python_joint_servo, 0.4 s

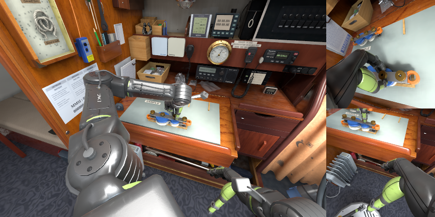R joints 25 -6 -44 120 -146 101 -144, 282 141 63, -42 30 -86, 73 67 -12, 96, tips 15 -12 123, 21 106 124, 4 106 125, -13 107 122, -28 104 102. L joints 103 86 -111 121 51 -94 106, 380 483 73, 0 0 -100, -33 -94 0, 21, tips 15 -28 124, 24 -64 126, 7 -64 126, -10 -40 66, -21 -39 60. Torso joints 346. Base. Head 59 38. Camera 65 77 526, 40 67 -62, 86 -51 0
right.servo_j([0.428, -0.111, -0.775, 2.087, -2.545, 1.760, -2.515])
right.gripper.move(0.096)
right.move_thumb(0.015, -0.012, 0.123)
right.move_index(0.021, 0.106, 0.124)
right.move_middle(0.004, 0.106, 0.125)
right.move_ring(-0.013, 0.107, 0.122)
right.move_little(-0.028, 0.104, 0.102)
left.servo_j([1.801, 1.507, -1.933, 2.109, 0.891, -1.633, 1.859])
left.gripper.move(0.021)
left.move_thumb(0.015, -0.028, 0.124)
left.move_index(0.024, -0.064, 0.126)
left.move_middle(0.007, -0.064, 0.126)
left.move_ring(-0.010, -0.040, 0.066)
left.move_little(-0.021, -0.039, 0.060)
torso.move(0.346)
base.move(0.000, 0.000, 0.000)
head.move(1.037, 0.672)

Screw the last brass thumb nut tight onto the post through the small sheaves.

right.servo_j([0.433, -0.116, -0.772, 2.088, -2.542, 1.768, -2.511])
left.servo_j([1.842, 1.725, -1.929, 2.147, 0.893, -1.235, 1.185])
left.gripper.move(0.002)
left.move_thumb(0.016, -0.043, 0.120)
left.move_index(0.023, -0.055, 0.123)
left.move_middle(0.006, -0.057, 0.122)
left.move_ring(-0.010, -0.040, 0.063)
left.move_little(-0.021, -0.039, 0.057)
torso.move(0.343)
